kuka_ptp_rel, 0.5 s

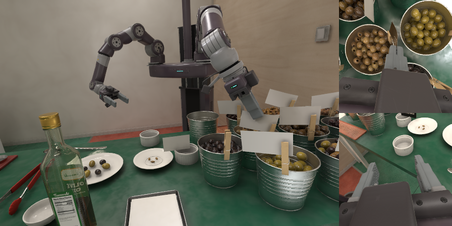R joints 17 51 48 57 -112 -78 24, 466 -100 168, 2 94 -34, 100 -3 -1, 68. L joints 30 72 -1 49 145 -61 -96, 510 572 206, -19 47 -86, 98 15 -14, 0. Torso joints 765. Camera 1052 690 376, -75 -60 -29, -61 79 -7

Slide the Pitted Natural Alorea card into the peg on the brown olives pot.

L: PTP_REL {A1 -0.01, A2 0.22, A3 0.46, A4 0.29, A5 -0.31, A6 0.80, A7 0.65}
L: GRIP(0.0)
